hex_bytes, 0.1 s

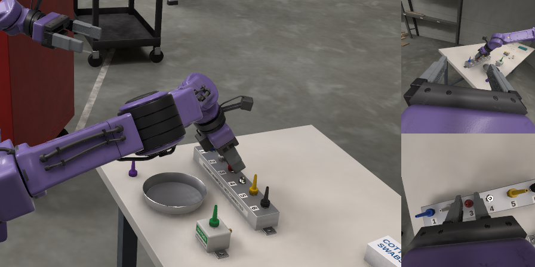R 139 760 1310, 49 85 19, 36 0 -93, 28. L -229 578 1538, 95 10 -29, -29 0 -96, 94. Camera 819, 4 47 88, 100 -8 0

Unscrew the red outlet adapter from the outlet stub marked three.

8018078066EF8049B8B40800800800800800800000
